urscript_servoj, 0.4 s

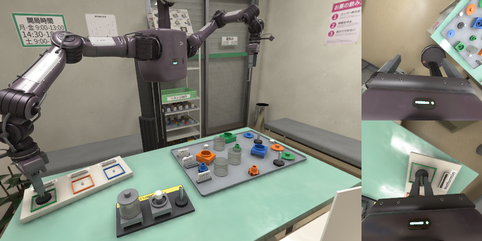R joints 81 112 -124 61 -53 23 -42, 56 -752 72, 0 0 -100, -100 5 0, 11. L joints 144 43 -136 99 -80 35 134, 483 285 377, 0 0 -100, 0 -100 0, 110. Torso joints 847. Base. Camera 698 -882 452, -51 79 -35, 85 53 -5
servoj([1.4095, 1.9555, -2.1599, 1.0559, -0.9209, 0.3940, -0.7319]) # right
rq_move(230) # right
servoj([2.5117, 0.7455, -2.3715, 1.7327, -1.4019, 0.6175, 2.3380]) # left
rq_move(0) # left
set_torso([0.847])
set_base([0.000, 0.000, 0.0000])

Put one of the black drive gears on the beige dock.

servoj([1.4135, 1.9505, -2.1707, 1.0524, -0.9155, 0.3951, -0.7277]) # right
rq_move(137) # right
servoj([2.5114, 0.7437, -2.3704, 1.7327, -1.4022, 0.6181, 2.3394]) # left
set_base([0.000, 0.000, -0.0002])
